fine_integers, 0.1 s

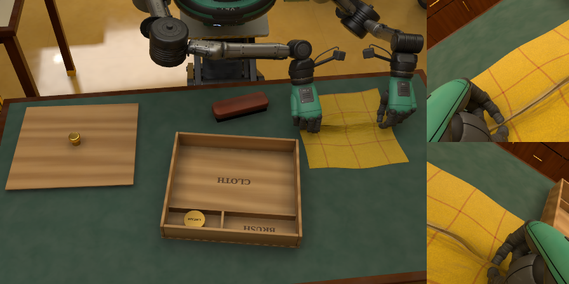R 466 212 11, -2 15 -99, 100 3 -1, 0, tips 17 39 120, 18 54 120, 6 44 66, -10 41 59, -22 41 53. L 460 403 12, -1 -16 -99, -100 -2 1, 0, tips 17 -38 120, 17 -55 121, 6 -44 66, -10 -41 59, -21 -41 53. Base. Camera 1313 -103 1008, -63 3 -78, 5 100 0
46570,21171,1086,-21013,-21659,-1463,0,1695,3872,11969,1770,5394,11985,637,4382,6627,-967,4104,5854,-2162,4080,5327,45959,40349,1226,21589,-21098,1538,0,1668,-3832,12015,1738,-5509,12087,640,-4356,6588,-984,-4121,5874,-2124,-4079,5342,0,0,0

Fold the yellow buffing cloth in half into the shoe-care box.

46562,21178,1018,-20938,-21651,-1368,0,1796,5417,11419,1974,4096,11536,635,4383,6417,-966,4199,5691,-2162,4173,5128,45928,40337,967,21557,-21066,1428,0,1769,-5411,11418,1947,-4057,11483,638,-4427,6388,-987,-4244,5665,-2125,-4173,5165,5,-9,2
